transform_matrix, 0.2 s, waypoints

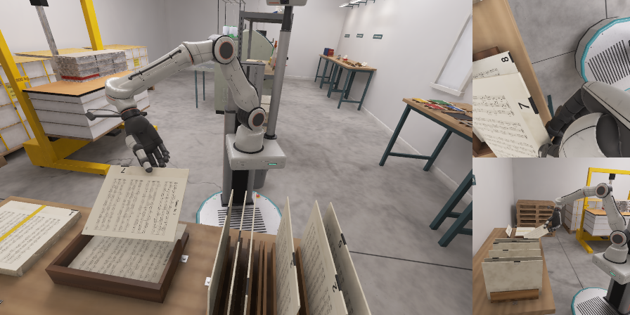R 468 -425 202, 86 42 -30, -37 10 -92, 0, tips 23 57 176, 30 77 178, 6 75 177, -18 72 172, -39 75 155. Camera 1087 -243 616, -85 15 -51, 14 99 5
matrix: 0.358 -0.373 0.856 0.468 -0.901 0.102 0.422 -0.425 -0.245 -0.922 -0.299 0.202; gripper: 0.000; thumb: 0.023 0.057 0.176; index: 0.030 0.077 0.178; middle: 0.006 0.075 0.177; ring: -0.018 0.072 0.172; little: -0.039 0.075 0.155

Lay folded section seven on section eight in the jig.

matrix: 0.333 -0.376 0.865 0.478 -0.919 0.077 0.387 -0.428 -0.213 -0.923 -0.320 0.179; thumb: 0.025 0.087 0.163; index: 0.029 0.059 0.171; middle: 0.006 0.068 0.174
